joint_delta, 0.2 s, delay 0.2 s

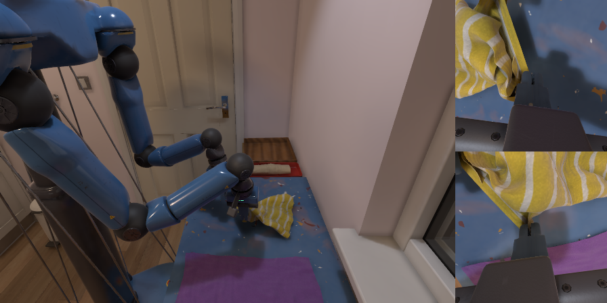R joints -21 14 101 10 -108 -58, 489 -21 931, 4 19 -98, 99 -13 2, 2. L joints -16 -4 122 6 -101 -78, 431 88 931, 24 -18 -95, -96 9 -26, 2. Torso joints 730. Base. Camera 494 -612 1504, -7 87 -48, 100 6 -5

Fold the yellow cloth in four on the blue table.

R500499499499502498501 L500499498498503500501 T543 B500500500
